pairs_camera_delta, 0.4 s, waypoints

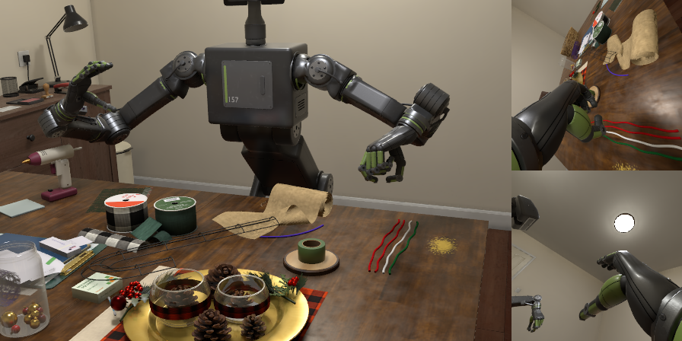R -389 -221 1649, 93 7 -37, -4 -95 -30, 96, tips 15 -12 123, 21 106 124, 4 106 125, -13 107 122, -28 104 102. L 289 32 1418, -3 100 0, 100 3 9, 8, tips 17 -30 106, 18 -63 108, 6 -43 74, -10 -40 66, -21 -39 60. Camera 580, -3 -96 -29

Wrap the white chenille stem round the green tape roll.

R: position x=+0 y=+0 z=+0 rotation rx=-0.1 ry=+0.0 rz=-0.1 | L: position x=+65 y=-3 z=+52 rotation rx=-6.4 ry=+19.8 rz=+3.4 grip=-1 thumb thumb_x=+0 thumb_y=-1 thumb_z=-1 index index_x=+0 index_y=+3 index_z=-2 middle middle_x=+0 middle_y=-1 middle_z=-1 ring ring_x=+0 ring_y=+0 ring_z=-1 little little_x=+0 little_y=-1 little_z=+0
